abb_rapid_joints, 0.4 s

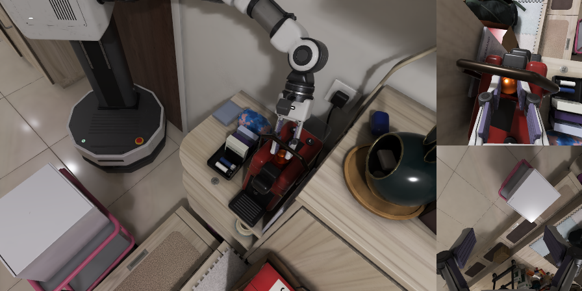R joints 157 0 74 0 -83 0, 563 -247 423, 0 0 -100, 0 100 0, 96. L joints 128 47 38 5 -59 93, 668 691 252, 59 -13 -80, -55 -79 -27, 24. Torso joints 561. Camera 979 486 794, -51 8 -86, 4 100 6
T_ROB_R: MoveAbsJ [156.9,0.1,73.9,-0.1,-82.9,0.0], vmax, fine, tool0;
T_ROB_R: g_MoveTo 96.0;
T_ROB_L: MoveAbsJ [128.1,47.0,37.8,4.6,-58.8,93.5], vmax, fine, tool0;
T_ROB_L: g_MoveTo 24.2;
Set_torso [560.5];

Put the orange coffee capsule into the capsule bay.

T_ROB_L: MoveAbsJ [127.7,47.0,37.3,4.9,-59.2,93.4], vmax, fine, tool0;
T_ROB_L: g_MoveTo 36.4;
